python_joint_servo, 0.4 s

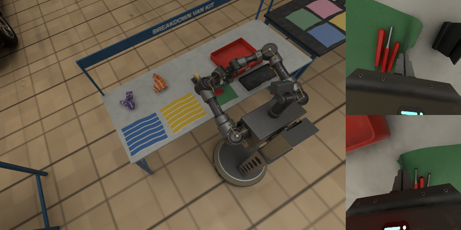R joints 109 9 -117 94 -64 8 85, 566 -87 37, 15 2 -99, -99 1 -15, 2. L joints 107 2 -114 86 -66 10 84, 573 36 37, 16 -2 -99, 99 -1 16, 2. Torso joints 604. Base. Camera -134 696 1407, 43 -15 -89, -48 -87 -9
right.servo_j([1.903, 0.163, -2.034, 1.642, -1.111, 0.146, 1.487])
right.gripper.move(0.002)
left.servo_j([1.871, 0.042, -1.991, 1.509, -1.145, 0.170, 1.465])
left.gripper.move(0.002)
torso.move(0.604)
base.move(0.000, 0.000, 0.000)

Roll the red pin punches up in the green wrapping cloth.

right.servo_j([1.922, 0.196, -2.018, 1.815, -1.105, -0.031, 1.605])
right.gripper.move(0.005)
left.servo_j([1.890, 0.077, -1.971, 1.699, -1.138, -0.019, 1.600])
left.gripper.move(0.005)
